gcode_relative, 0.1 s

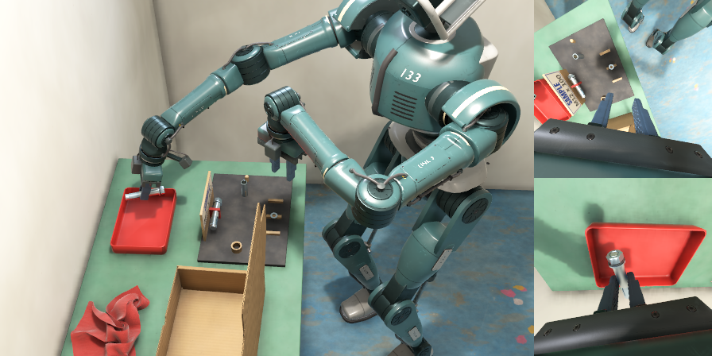R 686 -237 81, 29 -8 -95, 26 97 0, 16. L 402 -2 237, -1 -1 -100, -39 92 -1, 34. Base. Camera 919 1006 1413, -29 -62 -73, -89 45 -2

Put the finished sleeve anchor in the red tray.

T1 G91 G1 X0.1 Y-0.8 Z-1.6 A0.0 B-0.2 C0.2 S0.3
